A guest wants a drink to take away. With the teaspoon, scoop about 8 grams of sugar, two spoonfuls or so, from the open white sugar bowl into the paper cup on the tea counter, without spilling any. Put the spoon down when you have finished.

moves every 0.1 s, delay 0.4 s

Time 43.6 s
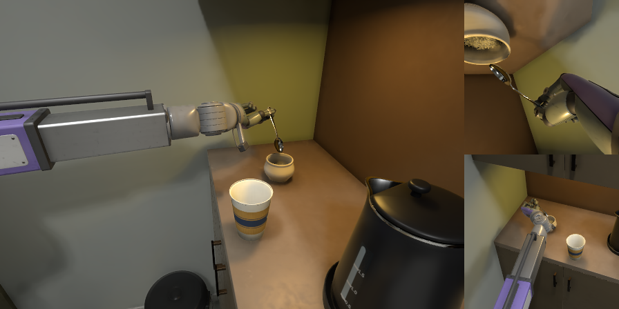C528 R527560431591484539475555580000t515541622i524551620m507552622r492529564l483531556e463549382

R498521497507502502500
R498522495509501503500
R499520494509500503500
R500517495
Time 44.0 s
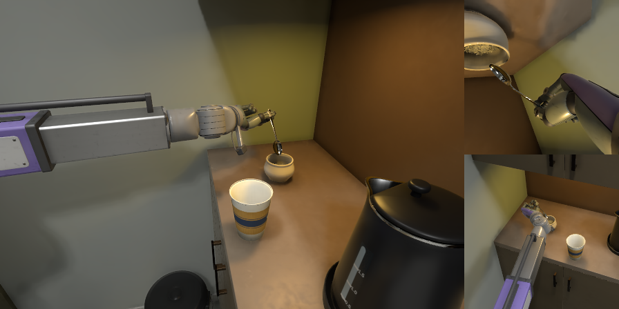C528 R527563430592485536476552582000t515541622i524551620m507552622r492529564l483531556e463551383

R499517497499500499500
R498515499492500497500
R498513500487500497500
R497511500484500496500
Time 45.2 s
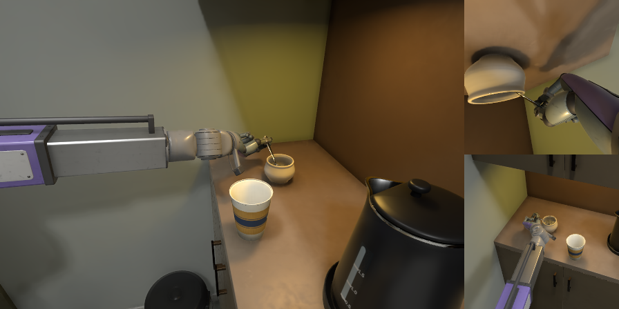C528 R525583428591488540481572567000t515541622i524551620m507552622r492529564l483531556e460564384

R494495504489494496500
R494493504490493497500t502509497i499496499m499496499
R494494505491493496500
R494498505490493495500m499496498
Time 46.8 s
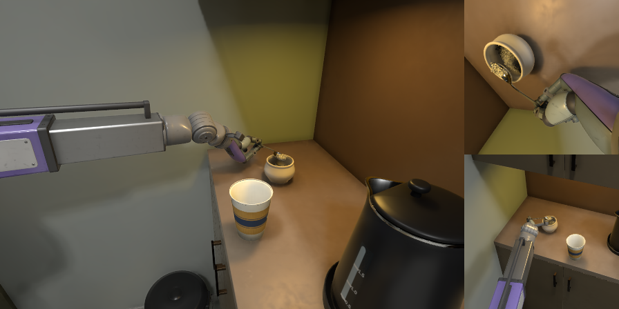C528 R519588435574500567502600499000t516540622i524552620m506552622r492529564l483531556e456558394

R502499500499500499500
hold
hold
hold
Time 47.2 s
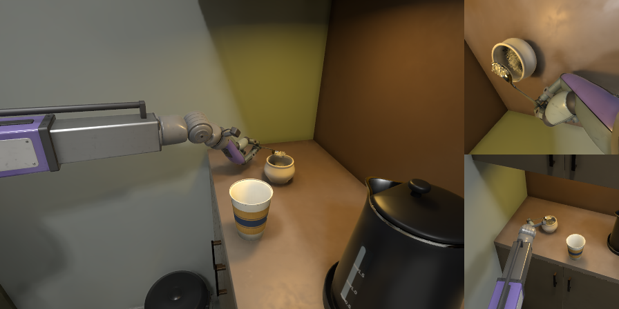C528 R518589434573502569508599488000t515541622i524552620m506552623r492529564l483531556e454558395

hold
R499499499499500499500
R499499499498500498500
R499499499498500498500t500509497
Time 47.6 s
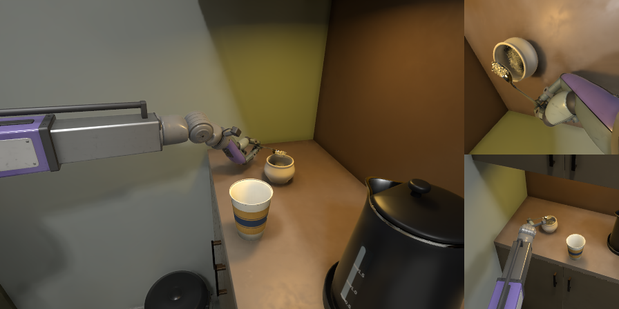C528 R518589434572502569509599488000t515541622i524552620m506552623r492529564l483531556e454558395

R500500499498500497500
R499500499497500497500
R498499498497499497500
R498498496497499496500
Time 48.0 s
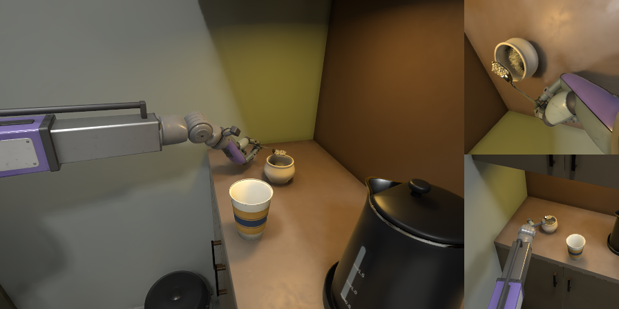C528 R518589434573502569511598486000t515541622i524552620m506552623r492529564l483531556e454559395

R497498493497499496500
R495497490497500497500
R493495487497499497500
R492494484498499497500
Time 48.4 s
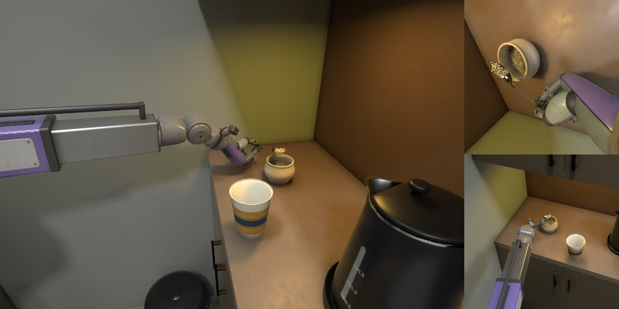C528 R518589434572502569515597482000t515541622i524552620m506553623r492529564l483531556e453559396

R490493481499499498500
R489492479499498499500
R488491477
R487491475500498500500
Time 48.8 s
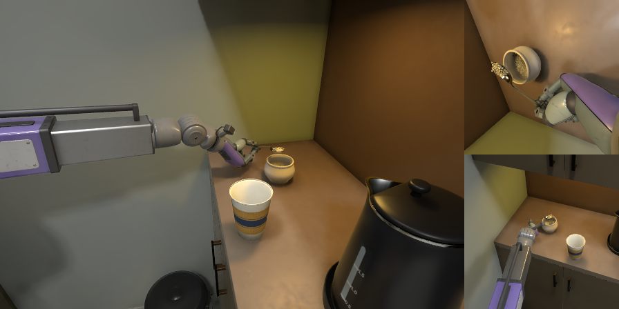C528 R516588429571501570520596478000t515541622i524552620m506553623r492529564l483531556e450559393

R486491474500497500500
R487490475500497500500
R487490475500498500500
R487491475500498500500
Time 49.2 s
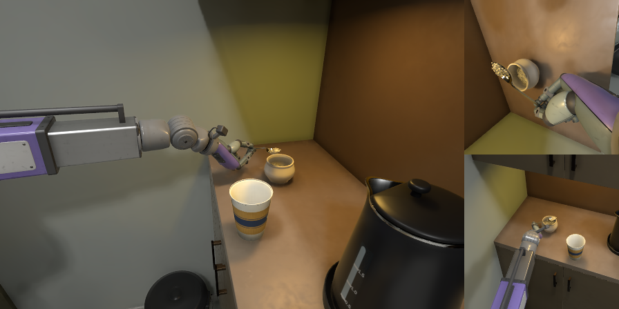C528 R511585420570501572522595478000t515541622i524552620m506553623r492529564l483531556e445557385

R487491475500497500500
R488490476501497500500
R488490475501497500500
R487490475500497500500
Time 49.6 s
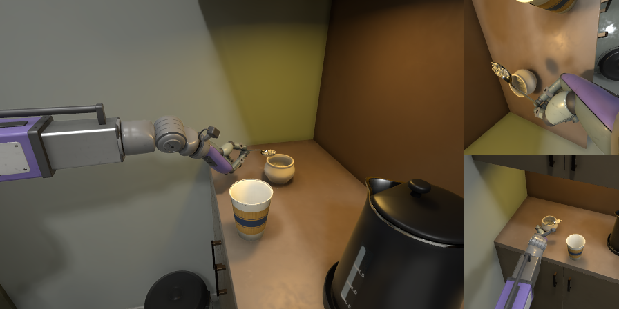C528 R506581410567501574522595479000t515541622i524552620m506553623r492529564l483531556e440554374

R487491475500497500500
R487492475500497500500
R487494475500497500500
R487496476500497500500
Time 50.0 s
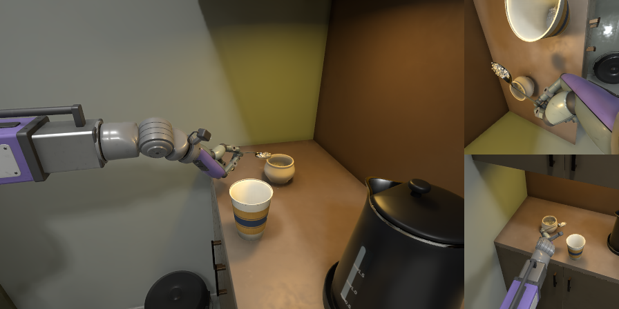C528 R500577398563501578523595480000t515541622i524552620m506553623r492529564l483531556e435550361

R488498477
R489499479500498500500
R490501481500498500500
R492502484500498500500
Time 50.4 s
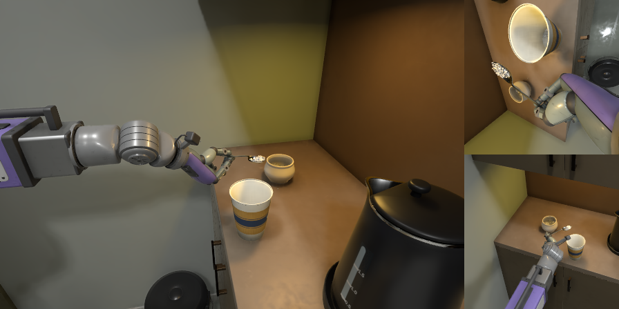C528 R495575389560501580523595481000t515541622i524552620m506553623r492529564l483531556e431548354

R493502488500498500500
R494502490
R496502493500499500500
R497502496
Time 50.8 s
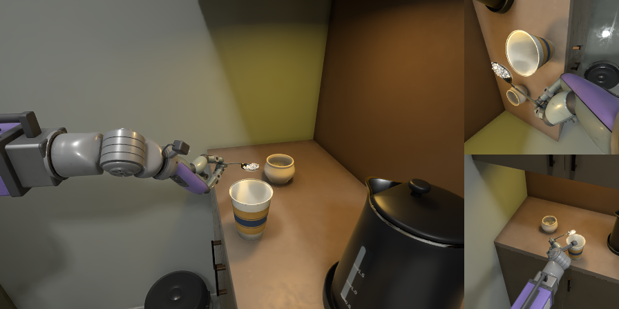C528 R491575381558501582524595482000t515541622i524552620m506553623r492529564l483531556e428548345

R499501498
hold
hold
hold
